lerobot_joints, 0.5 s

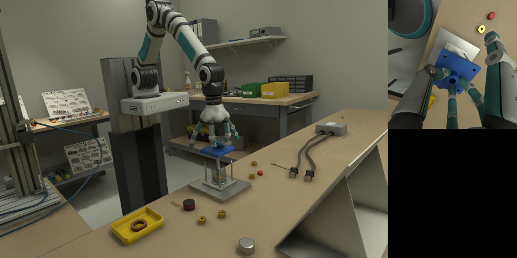R joints 12 37 98 0 45 20, 609 -115 178, 0 0 -100, 85 -53 0, 23, tips 0 -19 146, 94 -30 143, 11 16 147, -12 16 147, -89 -29 145. Torso joints 741. Camera 1165 -801 465, -68 70 -25, 73 68 -8
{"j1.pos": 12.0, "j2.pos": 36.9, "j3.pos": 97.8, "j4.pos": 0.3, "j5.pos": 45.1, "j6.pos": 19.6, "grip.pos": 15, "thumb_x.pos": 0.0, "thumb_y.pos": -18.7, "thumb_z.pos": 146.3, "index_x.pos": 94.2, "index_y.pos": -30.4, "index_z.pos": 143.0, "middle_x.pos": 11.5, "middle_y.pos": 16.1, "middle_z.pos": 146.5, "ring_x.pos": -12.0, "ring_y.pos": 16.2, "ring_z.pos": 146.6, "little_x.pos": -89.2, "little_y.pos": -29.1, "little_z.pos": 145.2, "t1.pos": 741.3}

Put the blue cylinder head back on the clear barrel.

{"j1.pos": 12.1, "j2.pos": 40.5, "j3.pos": 97.3, "j4.pos": 0.3, "j5.pos": 42.1, "j6.pos": 19.0, "grip.pos": 5, "thumb_x.pos": 0.0, "thumb_y.pos": -8.1, "thumb_z.pos": 140.3, "index_x.pos": 90.9, "index_y.pos": -29.8, "index_z.pos": 144.7, "middle_x.pos": 4.6, "middle_y.pos": 8.0, "middle_z.pos": 141.5, "ring_x.pos": -5.2, "ring_y.pos": 8.9, "ring_z.pos": 142.2, "little_x.pos": -88.8, "little_y.pos": -28.9, "little_z.pos": 145.4, "t1.pos": 741.4}
